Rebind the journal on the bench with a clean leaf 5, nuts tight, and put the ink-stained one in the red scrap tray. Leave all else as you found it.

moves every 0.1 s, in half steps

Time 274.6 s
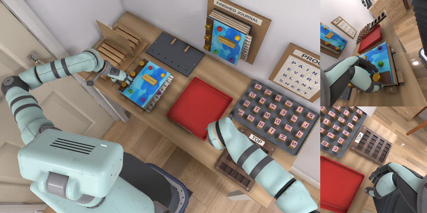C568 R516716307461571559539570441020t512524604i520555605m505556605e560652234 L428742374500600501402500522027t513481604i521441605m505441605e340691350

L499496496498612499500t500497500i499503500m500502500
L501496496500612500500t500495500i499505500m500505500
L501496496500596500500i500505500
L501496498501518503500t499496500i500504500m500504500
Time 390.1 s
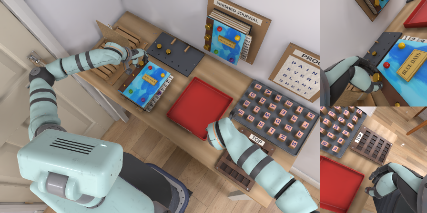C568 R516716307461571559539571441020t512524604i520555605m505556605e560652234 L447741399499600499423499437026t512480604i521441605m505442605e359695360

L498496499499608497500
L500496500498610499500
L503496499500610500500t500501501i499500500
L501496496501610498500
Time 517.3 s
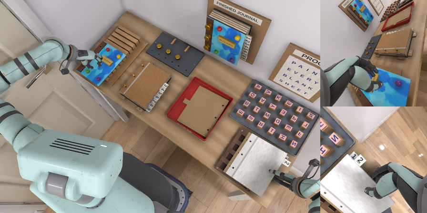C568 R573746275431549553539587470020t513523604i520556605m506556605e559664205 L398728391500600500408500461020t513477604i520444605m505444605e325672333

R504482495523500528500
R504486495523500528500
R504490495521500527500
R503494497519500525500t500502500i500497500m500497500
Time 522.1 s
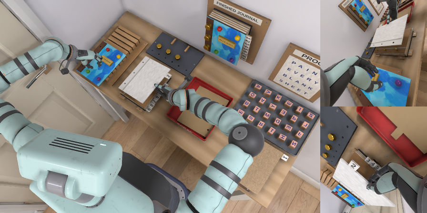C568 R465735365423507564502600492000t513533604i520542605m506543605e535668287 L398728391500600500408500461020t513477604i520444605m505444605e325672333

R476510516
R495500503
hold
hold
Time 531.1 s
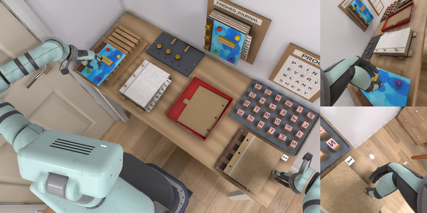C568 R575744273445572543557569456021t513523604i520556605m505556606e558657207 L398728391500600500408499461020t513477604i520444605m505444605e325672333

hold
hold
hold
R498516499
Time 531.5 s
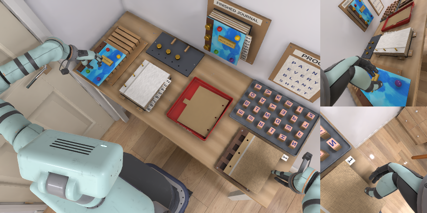C568 R575745273445572543557569456021t513523604i520556605m505556606e558657207 L398728391500600500408500461020t513477604i520444605m505444605e325672333

R496534499
R498532499
R498520499
R493510502502500501500
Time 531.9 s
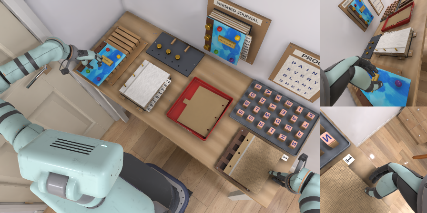C568 R574751274445572543557570456021t513523604i520556605m505556606e559659210 L398728391500600500408499461020t513477604i520444605m505444605e325672333

R487502507503500503500
R476498516505500506500
R470496522509500511500
R481486513515500519500
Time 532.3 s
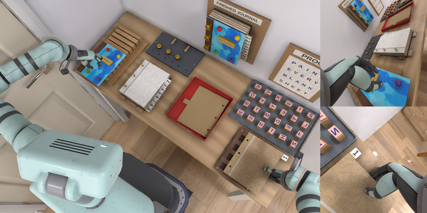C568 R570751277442567545554574459020t513523604i520556605m505555605e560659211 L398728391500600500408500461020t513477604i520444605m505444605e325672333

R496476501519500525500
R502474494523500528500
R504476493524500531500
R504482495522500530500
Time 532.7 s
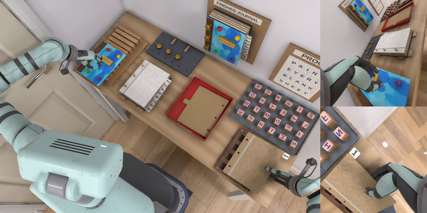C568 R570746277428543555534590473021t513523604i520556605m505556606e559661208 L398727391500600500408500461020t513477604i520444605m505444605e325672333

R504486495523500528500
R504490495523500526500
R503494497520500523500t500501501i500497500m500497500
R501500496512500514500t500503501i500495500m500494500
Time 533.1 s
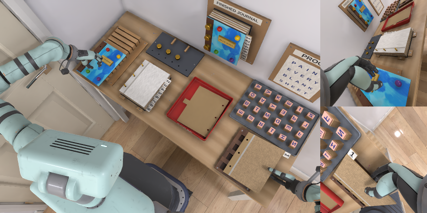C568 R570744277423520560516598488019t513523604i520555605m505555606e560665209 L398728391500600500408499461020t513477604i520444605m505444605e325672333

R501504496t500504500i500495500
R501506496t500506500i500495500m500494500
R499504497t500506500i500495500m500494500
R498502499i500495500m500494499
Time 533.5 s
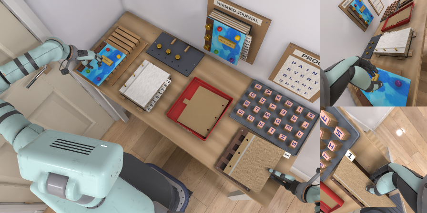C568 R571745276422519560515598489007t513529605i520549606m505548606e561667210 L398728391500600500408499461020t513477604i520444605m505444605e325672333

R498498499t500505500i500494500m500493499
R499488497505500506500t500505500i500494500
R499474497509500511500t500503500m500499500
R499462497507500511500t501518492i497492496m499492495
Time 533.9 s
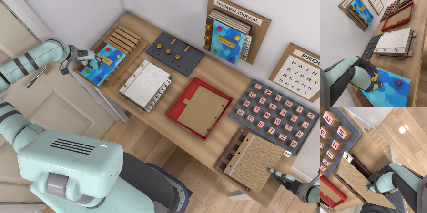C568 R571742276422513561510599492002t513531606i521544606m506545606e561667209 L398728391500600500408499461020t513477604i520444605m505444605e325672333

R501454498505500506500t504533481i495485492m498485490
R499468497t507542470i494480487m498480485
R498486499t507540471m498481486
Rt507540472i494480488m497479486
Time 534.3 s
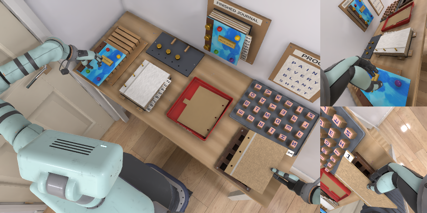C568 R571737276421511561509599494000t513534604i520544605m505544605e560665207 L398728391500600500408500461020t513477604i520444605m505444605e325672333

Ri494479488
R493496502
R466480521
R438464543
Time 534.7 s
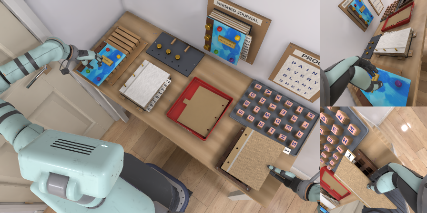C568 R566734280421511561509599493000t513534604i520544605m506544605e559664207 L398727391499600500408499461020t513477604i520444605m505444605e325672333

R424464556
R421474559e500484513
R421486563
R423494564
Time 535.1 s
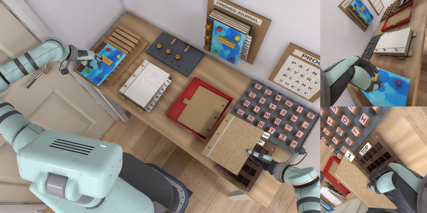C568 R548730294421511561509599493000t513534604i520544605m506544605e559661208 L398728391500600500408500461020t513477604i520444605m505444605e325672333

R423498564
R423496564502502501500
R423496564
R423496564
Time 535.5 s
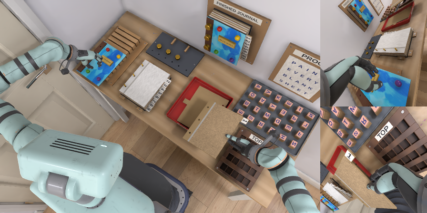C568 R531730308422510561508599494000t513534604i520544605m506544605e561662218 L398728391500600500408499461020t513477604i520444605m505444605e325672333

R423498566e506496573
R425498566500502500500e501492584
R427498567
R425498566
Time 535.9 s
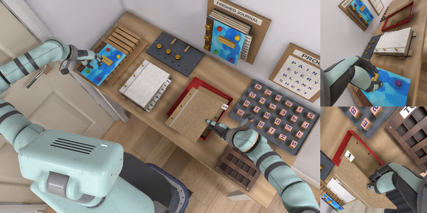C568 R514730324422510562508599494000t513534604i520544605m506544605e562661235 L398728391500600500408499461020t513477604i520444605m505444605e325672333

R425498566502502501500
R425498565
R425498565
R425500565500502500500
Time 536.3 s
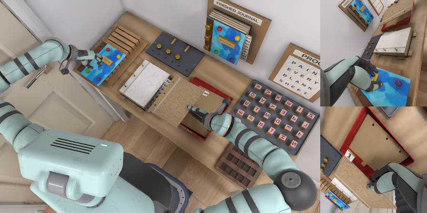C568 R497730339422510562508600494000t513534604i520544605m506544605e557660256 L398728391500600500408499461020t513477604i520444605m505444605e325672333

R425500565
R425498565502502501500
R425498565
R425500565
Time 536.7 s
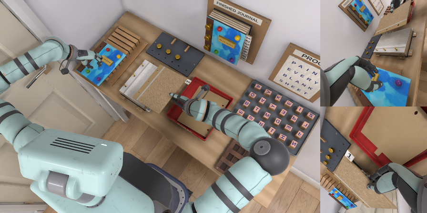C568 R480731353423509563508600494000t513534604i520544605m506544605e545659275 L398728391500600500408499461020t513477604i520444605m505444605e325672333

R424506562
R425512558500502500500
R436518549
R451520537
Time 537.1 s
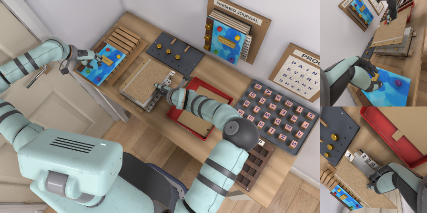C568 R464734366423510563507600494000t513534604i520544605m506544605e531662290 L398728391500600500408500461020t513477604i520444605m505444605e325672333

R473512519
R494502505
hold
hold
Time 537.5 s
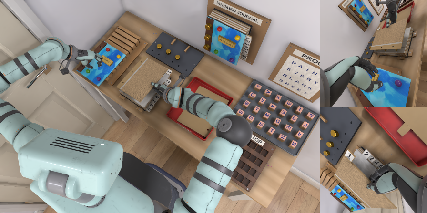C568 R462736367423510563507600494000t513534604i520544605m506544605e527664292 L398728391500600500408500461020t513477604i520444605m505444605e325672333

hold
hold
hold
R503496497
hold
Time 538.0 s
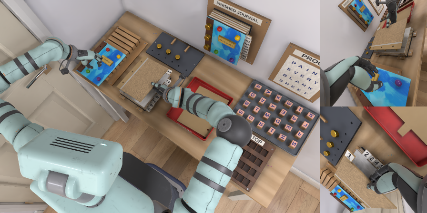C568 R463736367423510563508600494000t513534604i520544605m506544605e527663292 L398728391500600500408500461020t513477604i520444605m505444605e325672333

hold
hold
R497502497501498496500
R494506498502498492500
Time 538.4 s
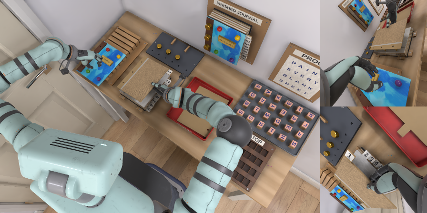C568 R462736367423510563509599494000t513534604i520544605m506544605e527663293 L398728391500600500408500461020t513477604i520444605m505444605e325672333

R496508499
R499510497
R501510496
R502506494
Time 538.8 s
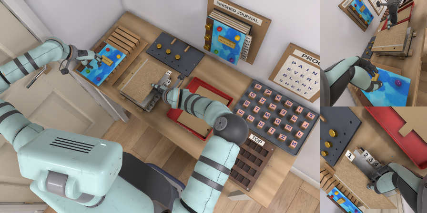C568 R462739368423512563511599495000t513534604i520544605m506544605e525664294 L398728391500600500408500461020t513477604i520444605m505444605e325672333

R502504494
R504500493
R506498494
R506498494
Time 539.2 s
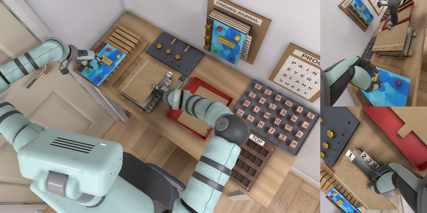C568 R463740367423512563511599495000t513534604i520544605m506544605e526665293 L398728391500600500408500461020t513477604i520444605m505444605e325672333

R501500496
R499502497
R499502497t506539473i494479488m497478485
R499502497
